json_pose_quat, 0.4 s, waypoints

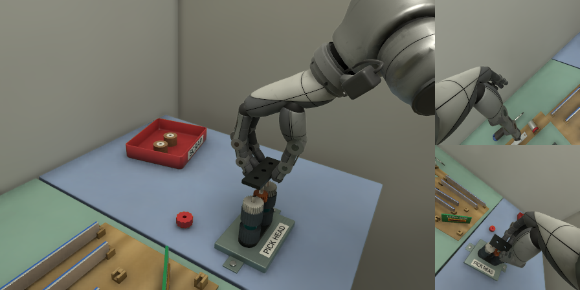R 509 -264 976, 0 0 -100, 98 19 0, 23, tips 15 31 134, 25 70 136, 6 70 135, -11 69 132. L 649 183 1101, 0 0 -100, -100 0 0, 104, tips 9 10 133, 25 -112 135, 6 -113 135, -11 -113 131. Base. Camera 302 77 1220, 58 -67 -48, -74 -67 5
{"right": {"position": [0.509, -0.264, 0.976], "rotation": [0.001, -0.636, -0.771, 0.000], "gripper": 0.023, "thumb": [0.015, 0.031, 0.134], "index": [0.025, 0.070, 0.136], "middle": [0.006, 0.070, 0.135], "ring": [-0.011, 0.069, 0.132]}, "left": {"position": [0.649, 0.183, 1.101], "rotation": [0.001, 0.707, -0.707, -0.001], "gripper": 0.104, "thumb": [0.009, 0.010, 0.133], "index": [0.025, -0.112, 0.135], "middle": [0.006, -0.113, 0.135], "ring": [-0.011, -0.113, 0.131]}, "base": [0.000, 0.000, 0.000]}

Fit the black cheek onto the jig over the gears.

{"right": {"position": [0.510, -0.264, 0.964], "gripper": 0.008, "thumb": [0.016, 0.042, 0.131], "index": [0.024, 0.063, 0.133], "middle": [0.006, 0.068, 0.134], "ring": [-0.011, 0.067, 0.131]}}
